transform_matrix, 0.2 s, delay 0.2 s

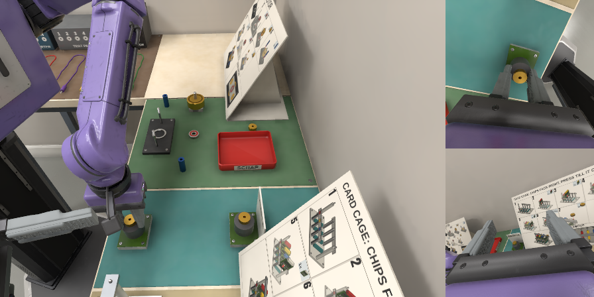R 522 -226 1109, 83 55 -8, 52 -81 -26, 94. L 402 -52 858, 0 1 -100, -93 -38 0, 32. Base. Camera 679 -286 1380, -21 66 -72, 96 29 -2
right matrix: 0.206 0.520 0.829 0.522 -0.174 -0.814 0.554 -0.226 0.963 -0.258 -0.077 1.109; gripper: 0.094
left matrix: 0.379 -0.925 -0.005 0.402 -0.925 -0.379 0.005 -0.052 -0.007 0.002 -1.000 0.858; gripper: 0.032
base: 0.000 0.000 0.000

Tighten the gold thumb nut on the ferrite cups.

right matrix: 0.206 0.520 0.829 0.522 -0.173 -0.814 0.554 -0.226 0.963 -0.258 -0.077 1.109
left matrix: 0.987 -0.163 -0.005 0.401 -0.163 -0.987 -0.001 -0.052 -0.004 0.002 -1.000 0.858
